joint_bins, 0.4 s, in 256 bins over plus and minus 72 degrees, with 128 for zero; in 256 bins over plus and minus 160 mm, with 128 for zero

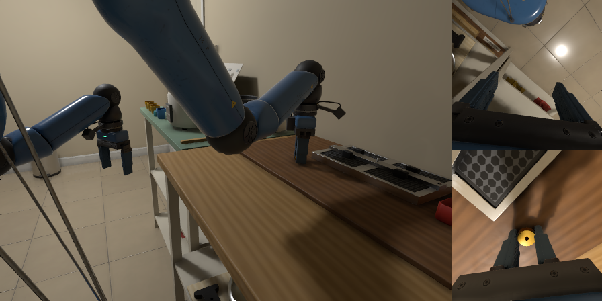R joints 5 32 79 0 -112 -123, 613 -259 888, 0 0 -100, -88 -48 0, 29. L joints 5 -12 125 0 -113 0, 345 240 819, 0 0 -100, -9 100 0, 94. Torso joints 650. Base. Camera -90 -515 1150, 76 56 -32, 60 -80 1

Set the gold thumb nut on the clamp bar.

130 127 144 128 124 125 48 128 128 128 128 128 128 255 128 128 128 128
